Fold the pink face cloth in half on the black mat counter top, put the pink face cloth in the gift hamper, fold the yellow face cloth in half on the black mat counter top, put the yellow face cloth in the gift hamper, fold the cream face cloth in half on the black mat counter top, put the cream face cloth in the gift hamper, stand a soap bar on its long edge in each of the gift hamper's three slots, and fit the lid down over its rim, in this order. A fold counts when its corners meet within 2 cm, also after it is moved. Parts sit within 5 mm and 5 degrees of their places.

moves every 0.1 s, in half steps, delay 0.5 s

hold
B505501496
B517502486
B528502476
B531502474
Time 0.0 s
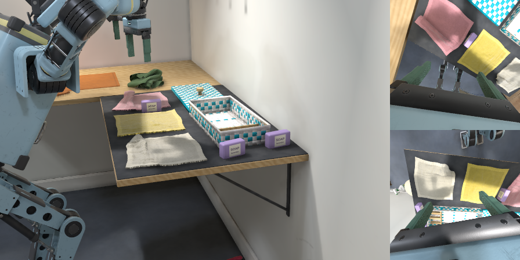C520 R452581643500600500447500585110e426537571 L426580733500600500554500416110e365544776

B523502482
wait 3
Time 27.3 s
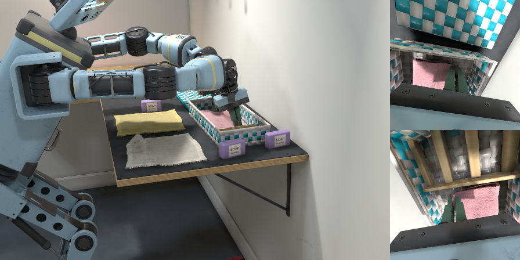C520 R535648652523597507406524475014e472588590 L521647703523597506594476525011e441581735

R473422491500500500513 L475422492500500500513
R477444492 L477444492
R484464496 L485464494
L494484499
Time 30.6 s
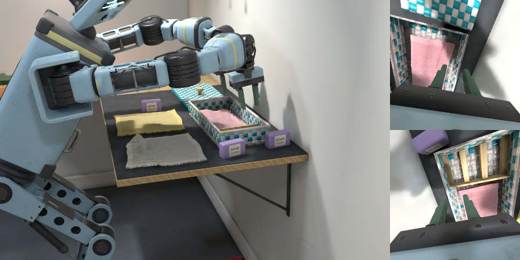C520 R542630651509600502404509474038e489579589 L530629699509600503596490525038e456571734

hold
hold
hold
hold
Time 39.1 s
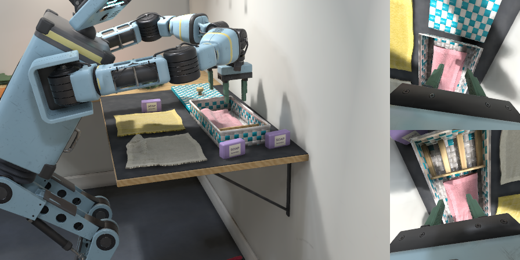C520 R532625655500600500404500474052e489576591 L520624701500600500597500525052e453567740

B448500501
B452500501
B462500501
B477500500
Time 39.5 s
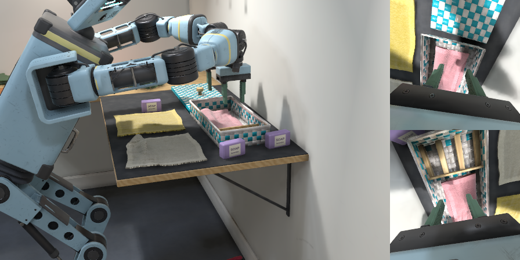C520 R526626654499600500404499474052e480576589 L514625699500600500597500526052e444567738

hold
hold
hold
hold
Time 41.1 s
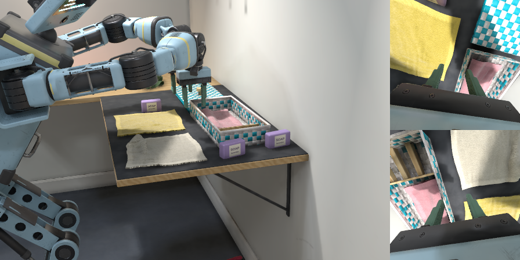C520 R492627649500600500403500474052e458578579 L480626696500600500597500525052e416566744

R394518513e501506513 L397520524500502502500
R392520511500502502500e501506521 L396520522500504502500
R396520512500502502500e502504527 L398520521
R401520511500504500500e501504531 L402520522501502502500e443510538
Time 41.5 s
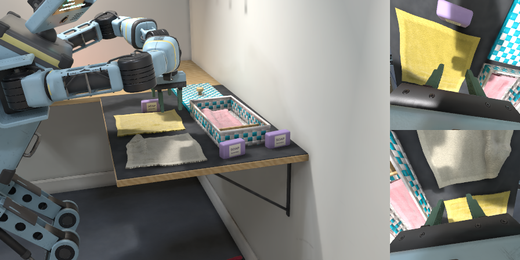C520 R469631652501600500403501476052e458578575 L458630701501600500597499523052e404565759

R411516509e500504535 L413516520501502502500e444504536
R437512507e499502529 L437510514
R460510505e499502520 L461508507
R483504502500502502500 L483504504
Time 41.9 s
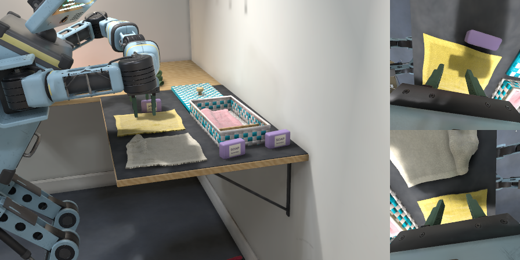C520 R446636654500600500402500478052e458579579 L435635706501600500598499521052e391567771

R496502499
hold
R500500500
hold
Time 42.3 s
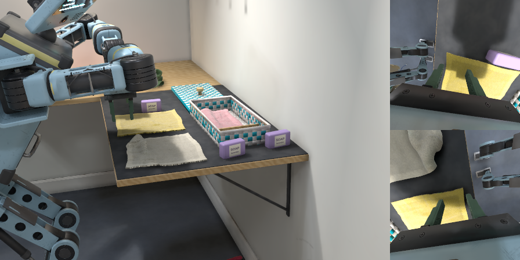C520 R429639656501600500402501480052e458579586 L418638710500600500598500520052e381568777

hold
R500508502500498500496 L500508500500502500497
R499518504502498500487 L498518500
R499532506 L496534499500500500489
R501542506 L496544499498500500488
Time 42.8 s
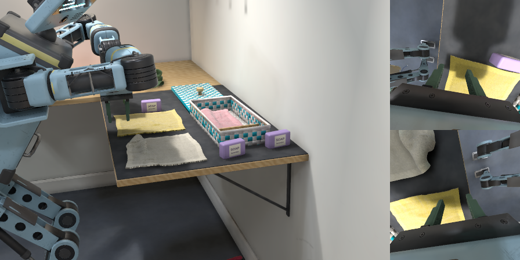C520 R428639656500600500402500481052e458579586 L417638710500600500598500520052e381568777

R501546506 L496546501
R499540504 L498542501
R500530502 L500532500
R502520500500500500490 L500522500500500500493
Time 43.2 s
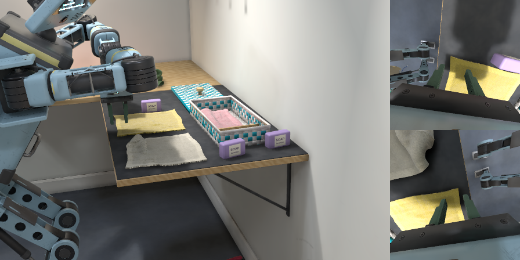C520 R427643657500600500402500480039e458582586 L416642710500600500598500519040e382571777

R504512501 L504510501
R506504501500500500484 L506502501500500500490
R506504499 L510502502
R508504500500500502490 L510502502500500500490
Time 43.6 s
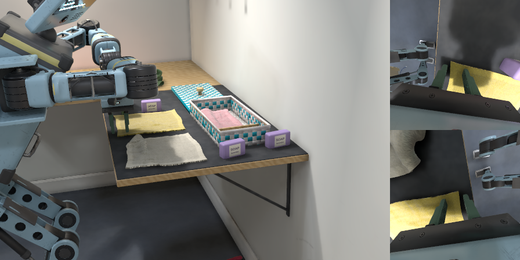C520 R427652658500600500402500480039e458587588 L416651710500600499598500519037e383576777

R512504501 L512502503
R510504502500500502495 L510502502500500500495
R512504503500500500495 L512502503500500500495
R510504500 L510502502
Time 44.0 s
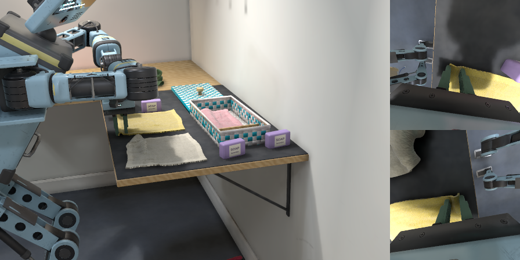C520 R429653658500600501402500480020e458588587 L417652710500600499598500519020e384576777

R510504500 L508502502
L506502501
L504502501500500500490
L504502501
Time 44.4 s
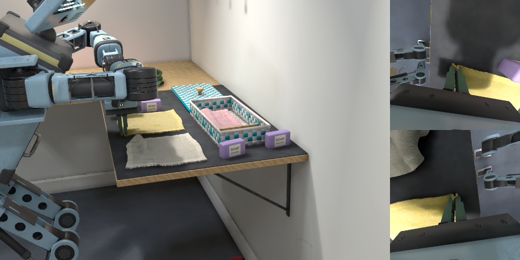C520 R430653659500600500402500480005e458588587 L419652711500600499598500519004e384576777

R506504501 L506500501
R512496503 L512492503
R522484503 L520482503
R534466506e499474494 L532462506e504472491
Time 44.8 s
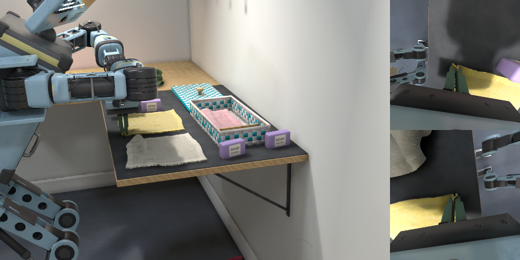C520 R431652659499600500402500480004e458588587 L419652711500600499598500519003e384576777

R545446509e499464494 L544444506
R553432509e498460491 L551432508
R557430510 L557430510500498500500
R563438511 L565438512
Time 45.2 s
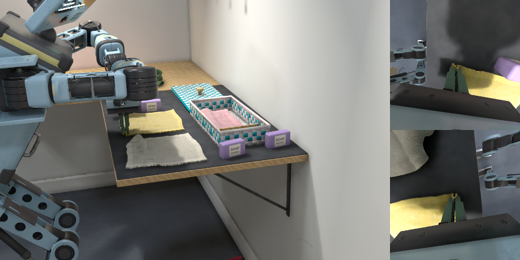C520 R433651659500600500402500480004e459587586 L422650711500600499598500519003e385575776

R569452513500498500500 L569452513
R575482514 L575482512
R577514515 L577514513500498500500
R570542515 L571542513
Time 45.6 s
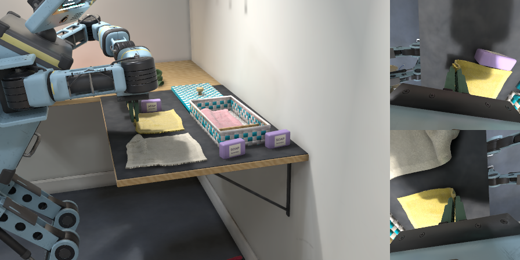C520 R444637661500600501402500480004e458579585 L433636713500600499598500520003e387568774

R561556513 L561556511
R553560511e500524516 L553562509
R549554510e500524518 L550558508e532524477
R535540507e500522516 L537542507
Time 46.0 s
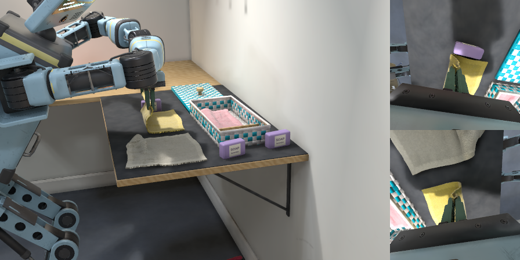C520 R460633664499600500402499479004e458579587 L449632715500600500598500520003e394567769

R522526503 L523524506
R510512502500498498500 L510512502
hold
hold
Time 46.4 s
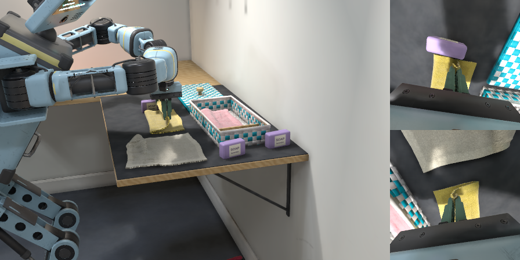C520 R473645666500600500402500479004e458585591 L461644717500600499598500520003e402573764

hold
R504504499500502500500 L496504501502498500500
R509508498 L493508502502496500500
R513506499 L503506505
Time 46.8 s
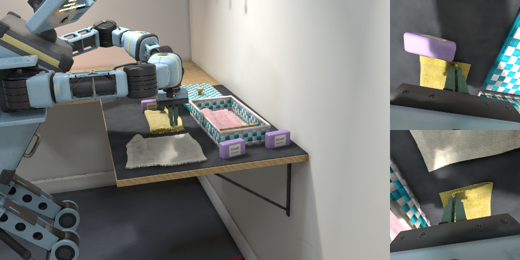C520 R476649667500600500403500478004e458587592 L465648718500600499598500520003e404575763

R516502502500500502516 L515502506500498502517
R522500503 L519502505
R524500504500500500528 L521502505500500500528
R524500504 L523500508
R524500502500500500492 L522500510500500500492
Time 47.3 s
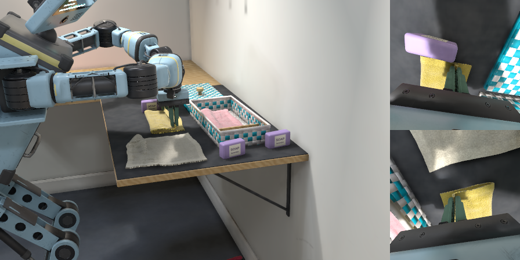C520 R477650667500600500402500479004e458588592 L464649718500600500598500522003e404575763

R525502500 L522502511
R523504497500500500474 L522504511500500500480
R515510497 L513508507
R504510499 L503510503
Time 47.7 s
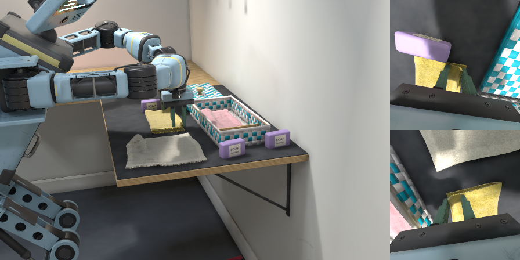C520 R482650667499600500402500479040e458588594 L468649720500600500597500522040e406576761

R498494500 L500494502
R496474499500500498503 L496474499500500498503
R485460501 L491458494
R475454500500500500531e502470492 L486454490500500500533
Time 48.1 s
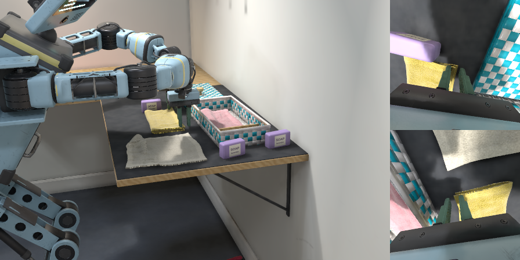C520 R487651667499600500402499479014e457589596 L473650722499600500597501522014e408578759

R475462500e501474494 L486462490
R482476500e501484496 L487476493
R487490501
L499498498
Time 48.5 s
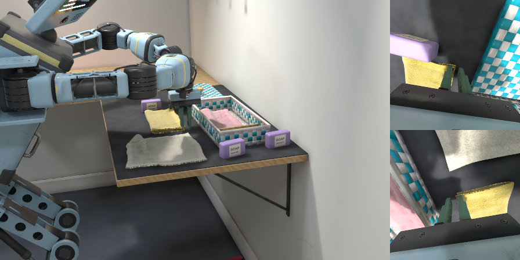C520 R486648667500600500402500479017e458587595 L473647722500600500597500522017e407575760

hold
hold
R501512502499500506500 L500512502499500506500
R503526505495500511495 L501528502497502512495
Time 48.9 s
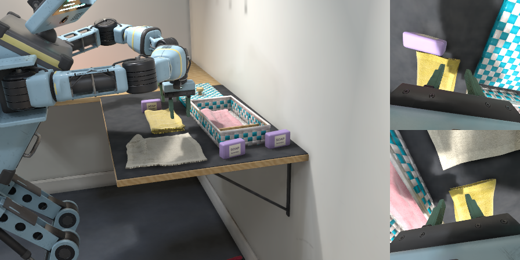C520 R481641667500600500402500479048e458583594 L470640720500600500597500522048e405573761

R503542505495500513500 L501546502497502514500
R503552503497500514500 L501554502497500514500e521524482
R501546502 L500546502498500510500
R500532500499500504491 L500532500499500504491
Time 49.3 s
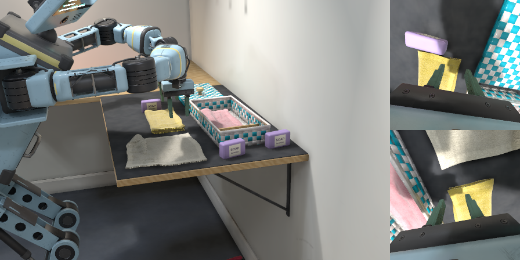C520 R481641667499600500402499479048e458584594 L470640720499600500597500522048e406573760

R496516499499500504500 L496516499500500502500
R492504498499500504489 L492504498499500504490
R488504497498500508500 L488504497498500510500
R490504498497500512490 L490504498497500514490
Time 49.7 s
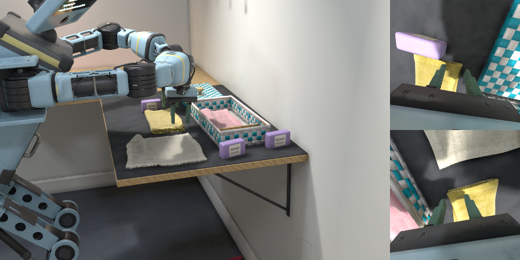C520 R482650668489599497403489479043e457590599 L470650721489599498597511522043e410578757

R486504497495500519500 L486504497495500519490
R486506497494500523493 L488504497495500521493
R486506497496500517493 L486506499496500516493
R488508497 L486508499
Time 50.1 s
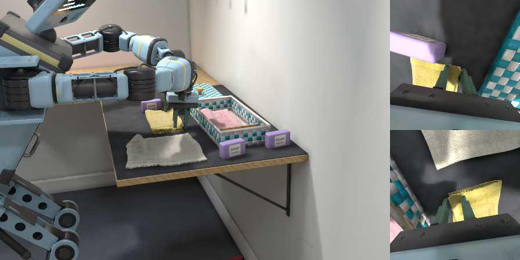C520 R481653668486599497403486479023e456592600 L469652720486599497597514521024e410579757

hold
R493508496
R495510497500500502490
hold
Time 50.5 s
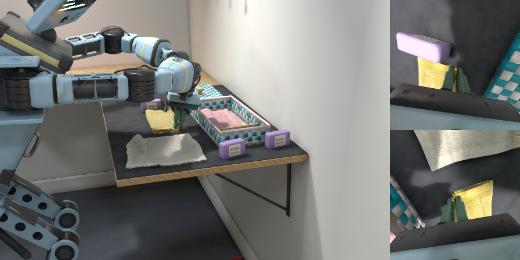C520 R478652668473596494406472480006e455593604 L467652720473596494594528521008e413581754

hold
R493502496499500496500 L492500500502502499500
R489492495500500490500 L488490499504502493500
R485474494502500482500e511470464 L482472498504500484500
